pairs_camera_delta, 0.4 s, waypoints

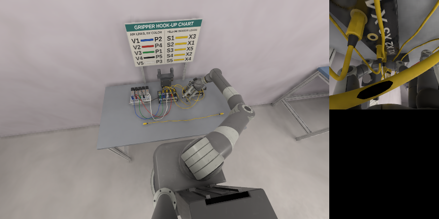R 201 -183 1105, -68 30 67, -17 83 -54, 6, tips 0 -16 158, 30 105 172, 0 13 160, -30 105 172. Base. Camera 1763, 0 -52 -86

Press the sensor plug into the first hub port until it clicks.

position x=-1 y=-2 z=-4 rotation rx=-0.1 ry=-0.1 rz=+0.1 grip=-6 thumb thumb_x=+0 thumb_y=+19 thumb_z=-11 index index_x=+0 index_y=+2 index_z=-3 middle middle_x=+0 middle_y=-29 middle_z=-20 ring ring_x=+0 ring_y=-6 ring_z=+3 | base forward=+0 left=+0 turn_left=+0.0
